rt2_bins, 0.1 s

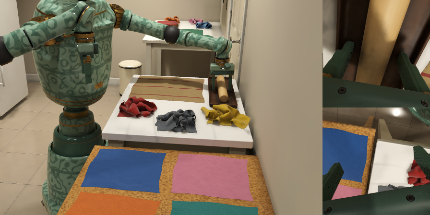R 360 -329 1062, 1 -1 -100, -71 70 -1, 110. L 638 358 858, 5 2 -100, -92 -39 -6, 69. Base. Camera 1185 -1309 1461, -43 82 -38, 88 48 2

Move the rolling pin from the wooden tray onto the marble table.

0 128 128 128 128 128 128 0 128 128 128 128 128 128 189 128 128 128
